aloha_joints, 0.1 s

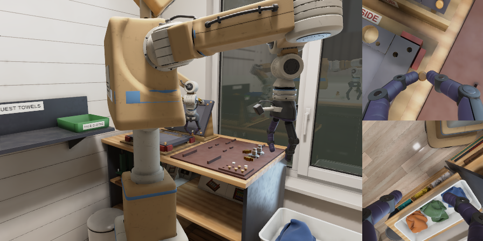R joints 104 54 -103 122 -84 5 78, 323 -330 1092, 0 0 -100, 17 99 0, 61, tips 0 -39 146, 0 38 147. L joints 86 55 -120 94 -59 -26 -83, 390 492 948, 19 32 -93, 86 -52 0, 10, tips 0 13 145, 0 -13 146. Torso joints 664. Base. Camera -159 -851 1310, 33 93 -19, 94 -33 0
[1.498, 0.965, -2.095, 1.639, -1.034, -0.460, -1.440, 0.08, 0.000, 0.013, 0.145, 0.000, -0.013, 0.146, 1.810, 0.941, -1.802, 2.137, -1.463, 0.095, 1.355, 0.48, 0.000, -0.039, 0.146, 0.000, 0.038, 0.147, 0.664, 0.000, 0.000, 0.000]

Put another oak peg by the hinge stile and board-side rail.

[1.505, 0.984, -2.130, 1.536, -1.004, -0.399, -1.437, 0.00, 0.000, 0.007, 0.144, 0.000, -0.003, 0.142, 1.812, 0.941, -1.802, 2.137, -1.465, 0.097, 1.355, 0.48, 0.000, -0.039, 0.146, 0.000, 0.039, 0.147, 0.663, 0.000, 0.000, 0.000]
